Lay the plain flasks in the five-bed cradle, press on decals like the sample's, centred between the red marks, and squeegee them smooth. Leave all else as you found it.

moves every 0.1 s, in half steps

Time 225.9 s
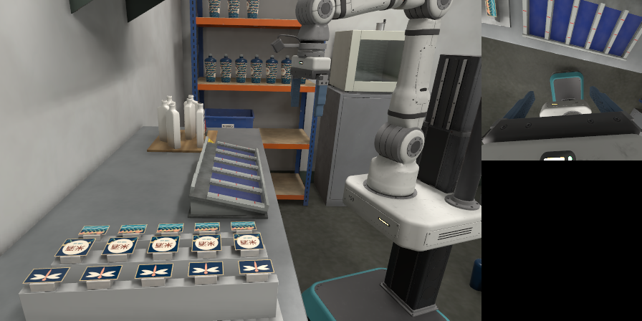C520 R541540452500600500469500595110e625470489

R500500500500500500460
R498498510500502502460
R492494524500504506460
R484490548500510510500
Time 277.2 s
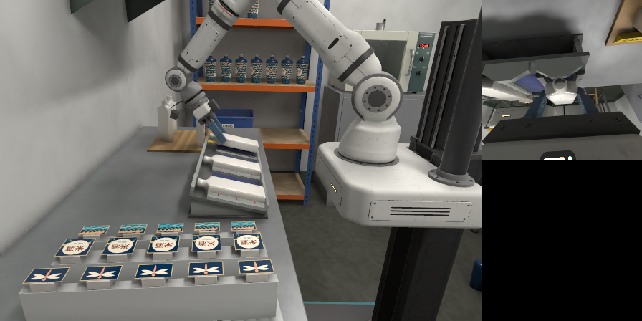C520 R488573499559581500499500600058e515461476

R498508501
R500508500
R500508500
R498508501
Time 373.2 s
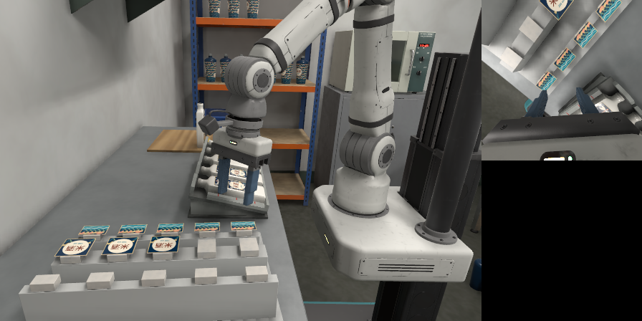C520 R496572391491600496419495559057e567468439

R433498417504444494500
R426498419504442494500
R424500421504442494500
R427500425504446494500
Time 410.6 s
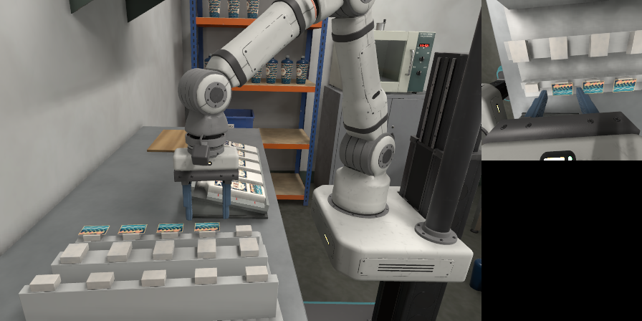C520 R485577383500600500401500490057e551474428

R499520503500502500500
R499524503501502502500
R501522502501502502500
R501518502
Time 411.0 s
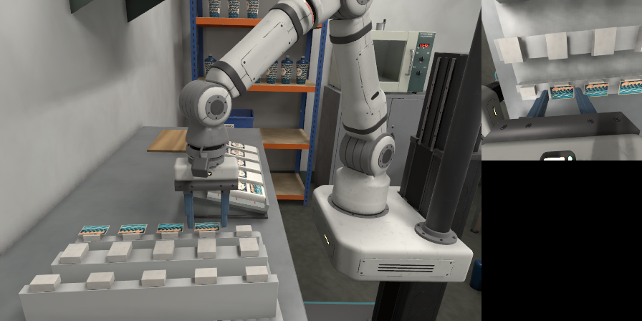C520 R484582383500600500400500491052e550475427

R500512500
R500510500500500500494
R500506500
hold
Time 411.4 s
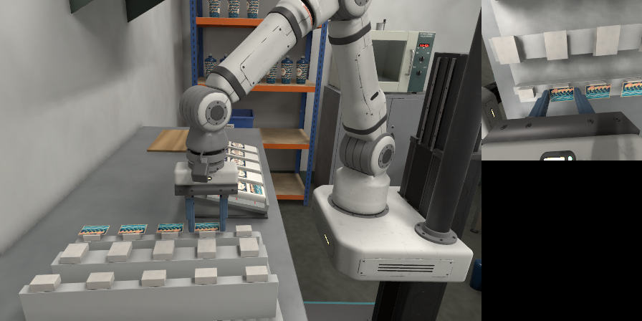C520 R484584383500600500400500491048e549475426

R500502500
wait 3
R500498500
hold
R500498500
hold
hold
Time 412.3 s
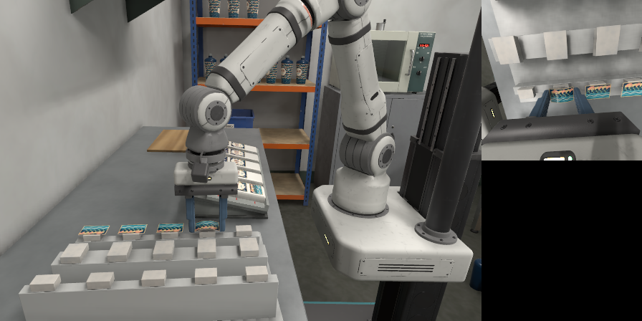C520 R484584383500600500400500491046e549475426

R503490501
R505480503500504500500
R516472512498514501500
R528470522496524501500
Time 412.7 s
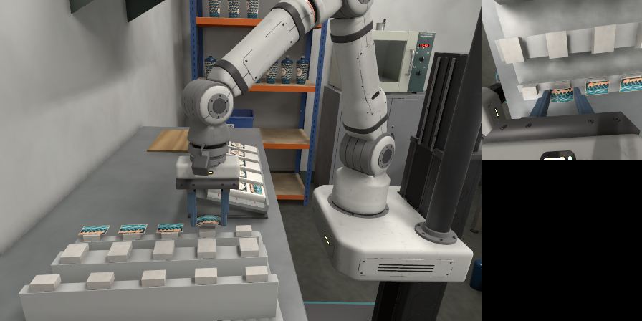C520 R486581384499600500400499495046e551474428

R545472536495536504500
R558478544496548506500
R566484548496554506500
R569486551495556504500
